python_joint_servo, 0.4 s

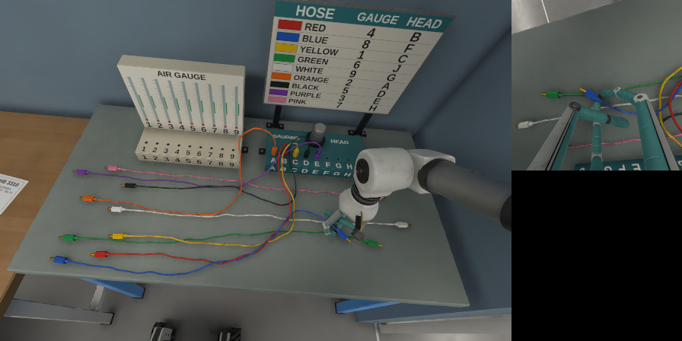R joints -42 131 6 91 -58 52 141, 491 -446 18, -6 -6 -100, 66 74 -9, 44, tips 0 53 154, 14 8 200, -13 8 200. Torso joints 333. Base. Camera 236 -191 692, 54 -1 -84, 7 -100 6
arm.servo_j([-0.740, 2.281, 0.097, 1.592, -1.013, 0.910, 2.458])
arm.gripper.move(0.044)
arm.move_thumb(0.000, 0.053, 0.154)
arm.move_index(0.014, 0.008, 0.200)
arm.move_middle(-0.013, 0.008, 0.200)
torso.move(0.333)
base.move(0.000, 0.000, 0.000)

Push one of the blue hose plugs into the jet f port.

arm.gripper.move(0.020)
arm.move_thumb(0.000, 0.054, 0.154)
arm.move_index(0.003, 0.002, 0.197)
arm.move_middle(-0.003, 0.002, 0.197)
